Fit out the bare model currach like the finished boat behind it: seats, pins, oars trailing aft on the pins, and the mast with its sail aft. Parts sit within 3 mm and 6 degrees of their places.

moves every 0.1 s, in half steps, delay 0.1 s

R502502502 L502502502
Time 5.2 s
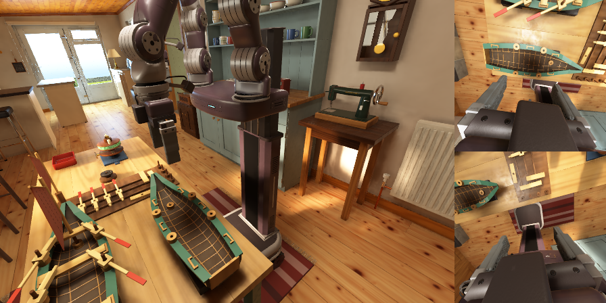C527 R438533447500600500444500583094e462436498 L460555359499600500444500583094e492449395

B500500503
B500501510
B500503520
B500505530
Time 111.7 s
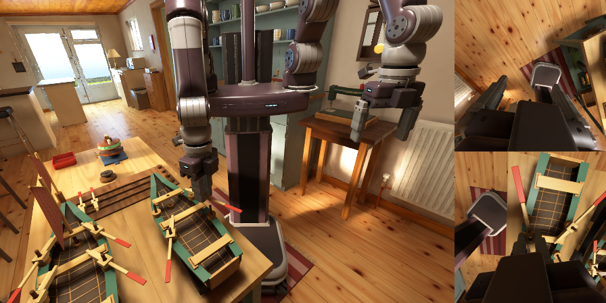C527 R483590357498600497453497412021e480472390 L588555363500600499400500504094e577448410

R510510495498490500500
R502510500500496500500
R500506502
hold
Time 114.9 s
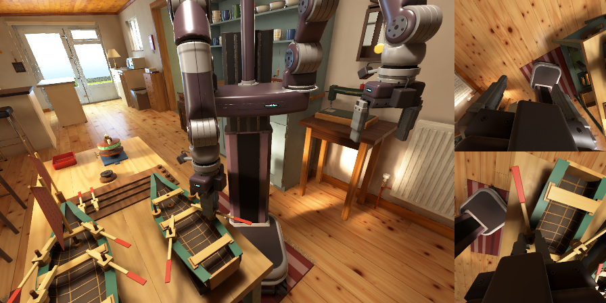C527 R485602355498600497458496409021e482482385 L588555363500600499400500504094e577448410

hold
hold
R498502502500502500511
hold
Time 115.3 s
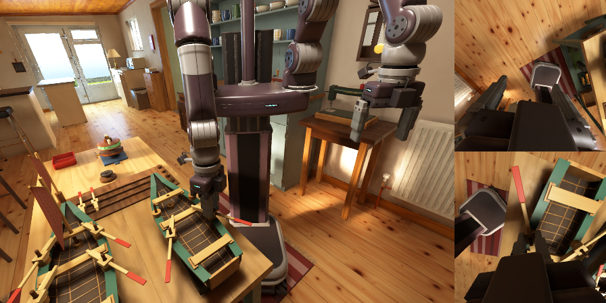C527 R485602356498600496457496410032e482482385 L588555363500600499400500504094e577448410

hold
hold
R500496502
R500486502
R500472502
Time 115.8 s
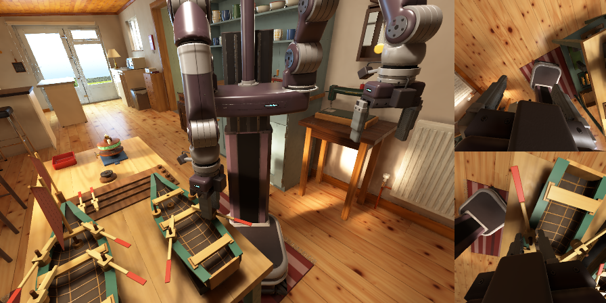C527 R484601356498600497457496410032e482481386 L588555363500600499400500504094e577448410

R498458502
R490456505500508498500
R473466510500522498500e481460513 Le500500504
R450482521500542498500
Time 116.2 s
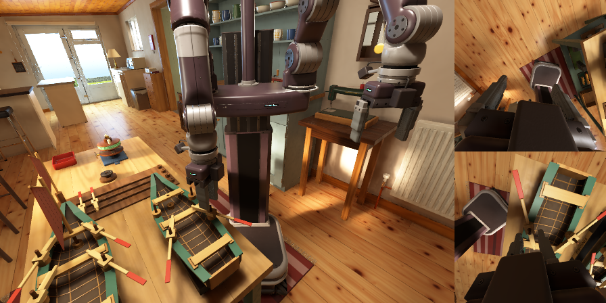C527 R482592356499600496451496413032e479473389 L588555363500600499400500504094e577449410

R428496529500564498500
R407502538500582498500
R393502543500596498500
R387502546500604498500
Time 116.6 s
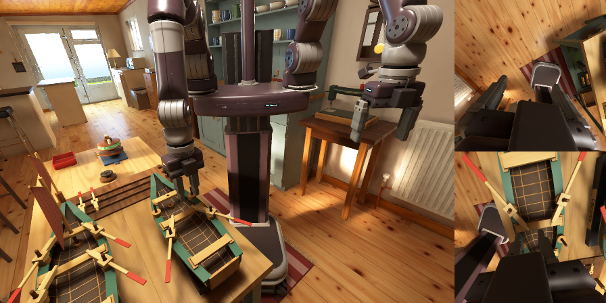C527 R463591363499600497411498454032e466470391 L588555363500600499400500504094e577449410

R386502548500606498500
R387502546500608498500
R387502546500608498500
R385502546500608498500
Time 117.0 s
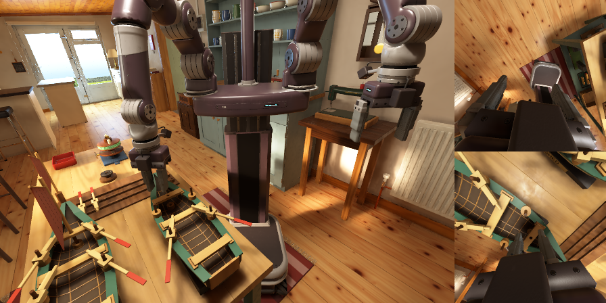C527 R438591373500600497405501532032e448469397 L588555363500600499400500504094e577449410

R385502546502608500500
R385502546502608500500
R385502546502606500500
R385504544502602500500
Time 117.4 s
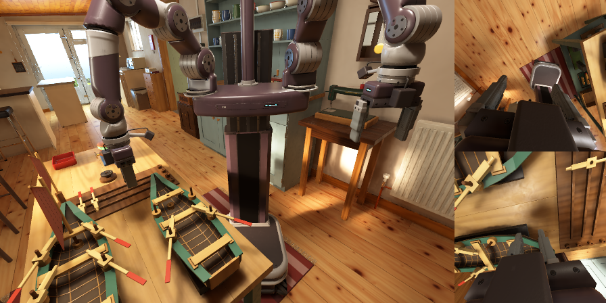C527 R414591382500600498456502590032e431471405 L588555363500600499400500504094e577449410

R385508544502600500500
R385520546500600502500
R385536546502600502500
R387554544502594502500
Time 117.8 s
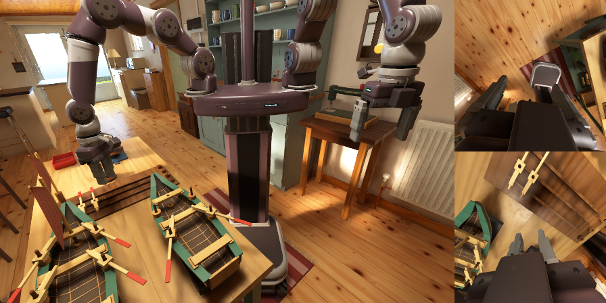C527 R389595391500600499529501596032e417479413 L588555363500600499400500504094e577449410

R393570541502586502500
R409574536500572502500
R434570528500554502500
R457556517500534504500
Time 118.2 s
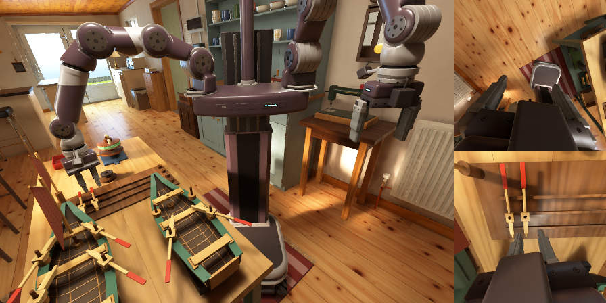C527 R369610399501600500574500568032e405497418 L588555363500600499400500504094e577449410

R479538509500516504500
R494520504
hold
R500504500
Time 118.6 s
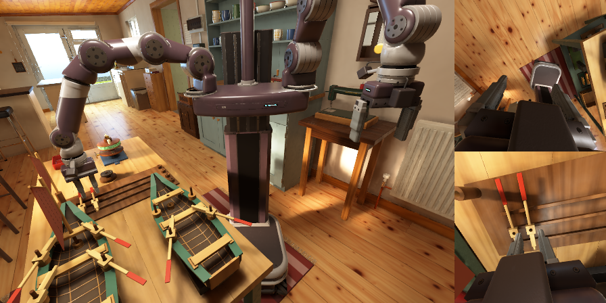C527 R367615400500600500578501562032e404503419 L588555363500600499400500504094e577449410

R500502500500500500500
hold
hold
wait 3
R504500500
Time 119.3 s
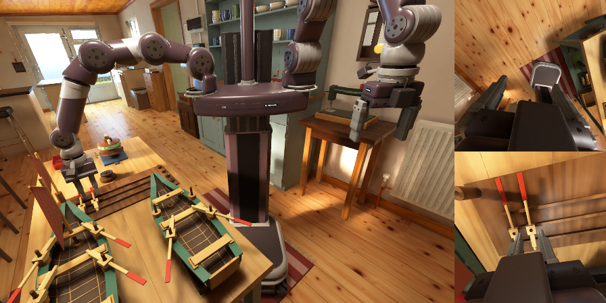C527 R367615399500600500578500562032e404503419 L588555363500600499400500504094e577449410

hold
hold
hold
R504506502
R504512502
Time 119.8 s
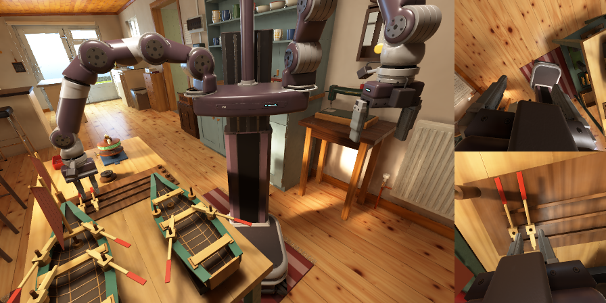C527 R367616399500600500578500562032e404503419 L588555363500600499400500504094e577449410

R504520500
R502528500
R502532502
R500530502
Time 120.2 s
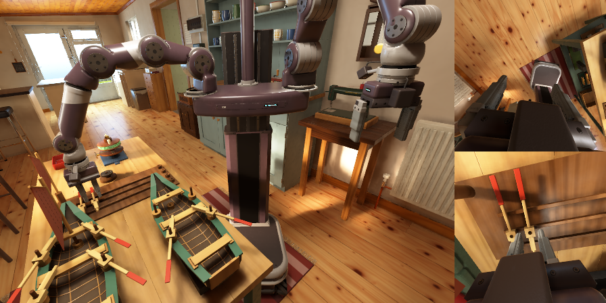C527 R367621399500600500578500562032e403508418 L588555363500600499400500504094e577449410

R502524502
R502516502
hold
hold
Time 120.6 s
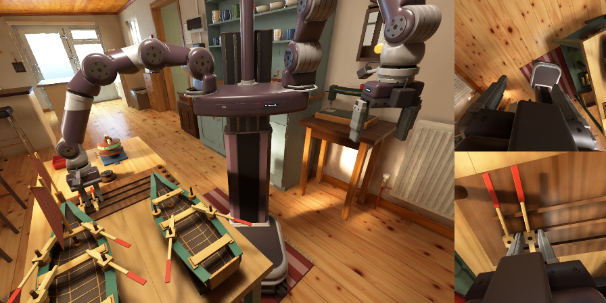C527 R367625399500600500578500562032e403511418 L588555363500600499400500504094e577449410

R500500500500500500483
hold
hold
hold
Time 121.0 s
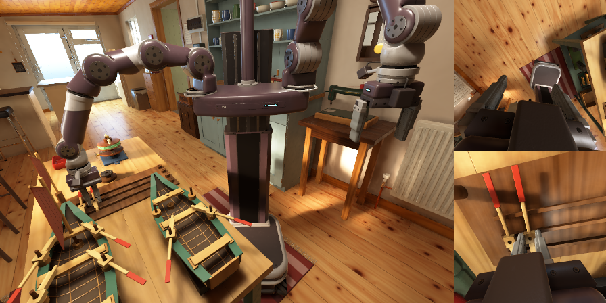C527 R367625399500600500578500562021e403511418 L588555363500600499400500504094e577449410

hold
R502500502500500502492
hold
R502500502500500500500
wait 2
R502492500
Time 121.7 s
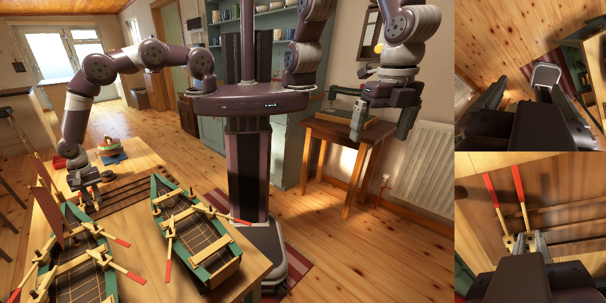C527 R367625399500600500578500562021e403511418 L588555363500600499400500504094e577449410

R504482500500498500500
R510464497500492500500
R523448490500480500500
R544434479500462500500
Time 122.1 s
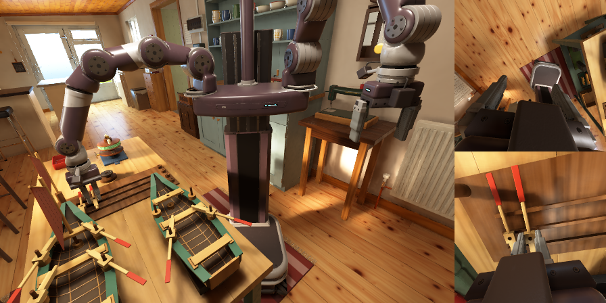C527 R369619399499600500576501565021e405503417 L588555363500600499400500504094e577449410

R562428470500446498500
R581426461500426498500
R595428452500412498500
R602430449500404498500
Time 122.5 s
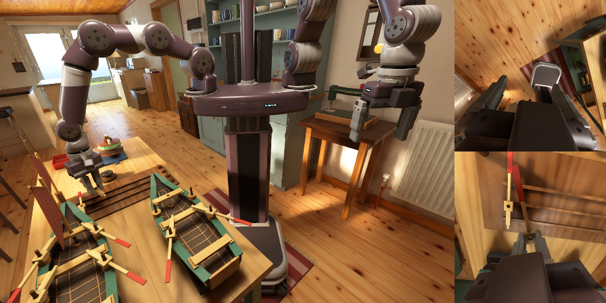C527 R383604391499600499539501592021e415485412 L588555363500600499400500504094e577449410

R604436449500400498500
R604452449500398498500
R604470449500396498500
R604486449500396498500
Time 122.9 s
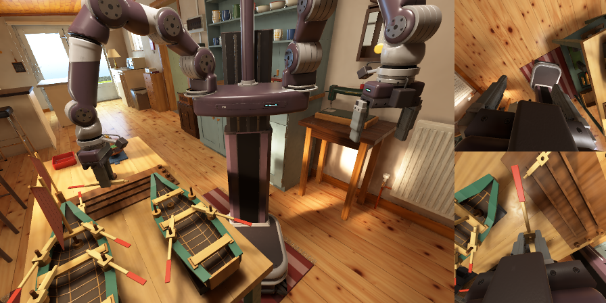C527 R404591380499600499467500594021e430473405 L588555363500600499400500504094e577449410

R604496447500394498500
R604500447500394498500e563486458 Le500498504
R602502447500396498500
R593504452500404498500
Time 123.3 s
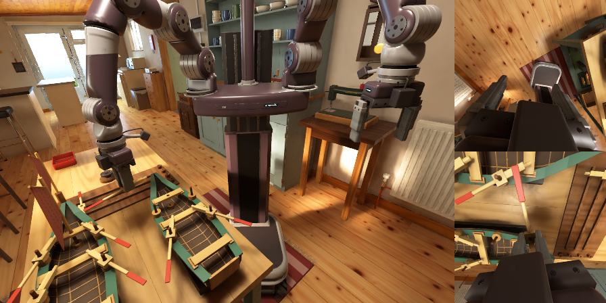C527 R426590369499600499410500544021e443471396 L588555363500600499400500504094e577449410

R583502458498414500500
R564502468498434500500
R546504479498454498500
R525508490500474498500
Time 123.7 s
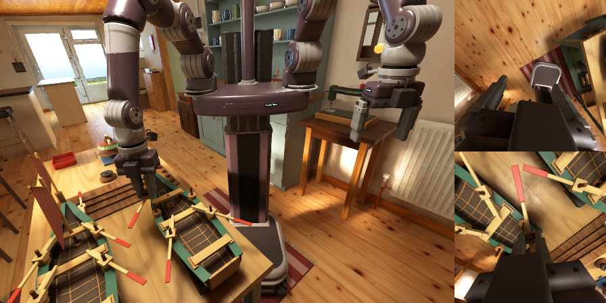C527 R442590361499600499401499489021e453472392 L588555363500600499400500504094e577449410

R508512497
R502510500500496500500
hold
hold
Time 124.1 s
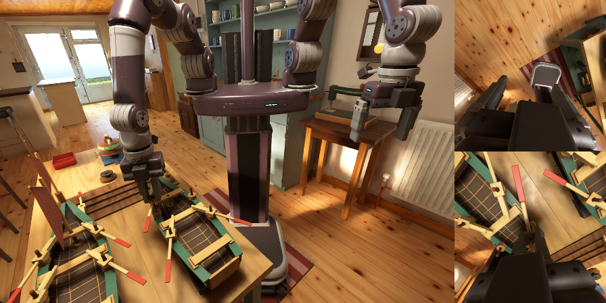C527 R445592360500600499402500481021e453473391 L588555363500600499400500504094e577449410

hold
R500502502
hold
R498504502
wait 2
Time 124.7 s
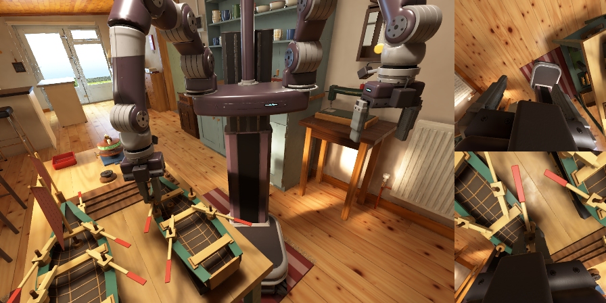C527 R444592360500600499402500481021e453474391 L588555363500600499400500504094e577449410

hold
R498510502
R494520502
R496516502
hold
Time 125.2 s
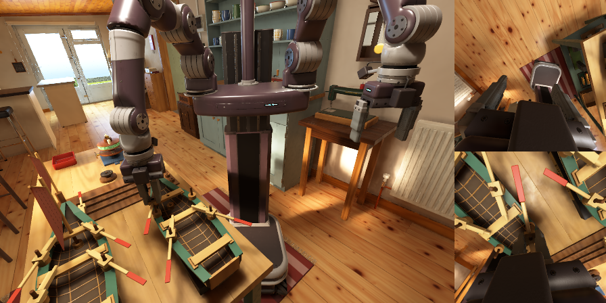C527 R444594360500600499402500481021e452476390 L588555363500600499400500504094e577449410

hold
hold
R500502502
hold
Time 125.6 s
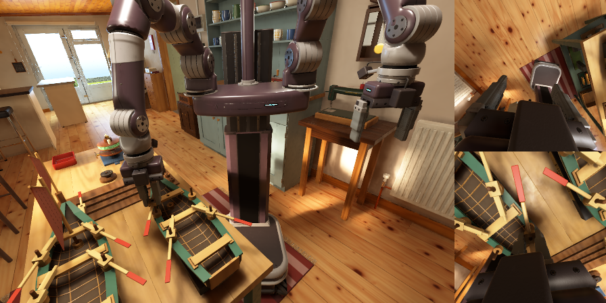C527 R444595360500600499402500481021e452476390 L588555363500600499400500504094e577449410

hold
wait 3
R502504502
R502508502
R500510500
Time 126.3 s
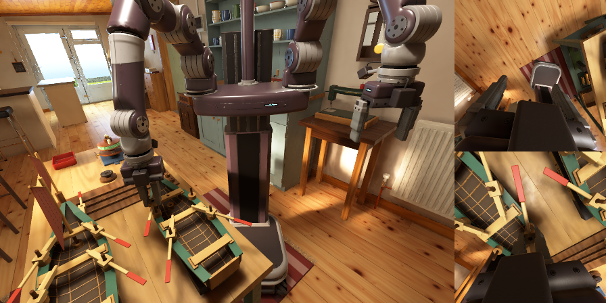C527 R444595360500600499402500481021e452476390 L588555363500600499400500504094e577449410

R500516500
R500524502
R500528502
R500526502
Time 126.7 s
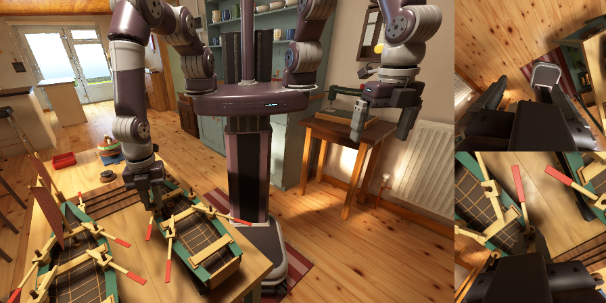C527 R444600359500600499402500481021e452480388 L588555363500600499400500504094e577449410

R502520502
R502512500
hold
R500504502
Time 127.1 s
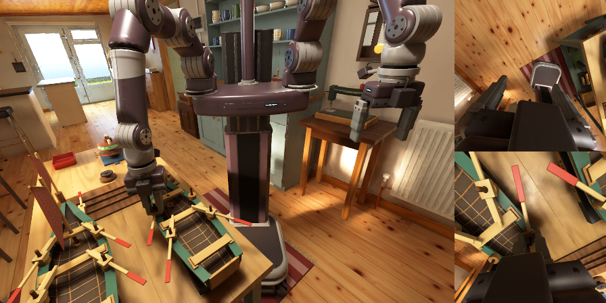C527 R444602359500600499402500481021e452482387 L588555363500600499400500504094e577449410

hold
hold
R500504502500500500511
hold
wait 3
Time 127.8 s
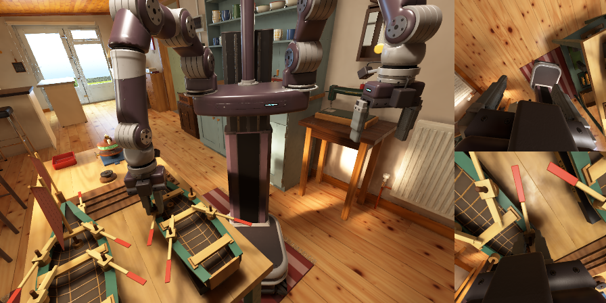C527 R444602359500600499402500481021e452482387 L588555363500600499400500504094e577449410

hold
hold
hold
R500496502
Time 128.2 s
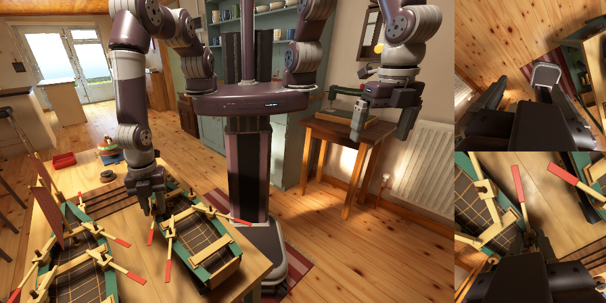C527 R444603359500600499402500481032e452482387 L588555363500600499400500504094e577449410

R500488502
R500474502
R500458502
R494456506500508500500
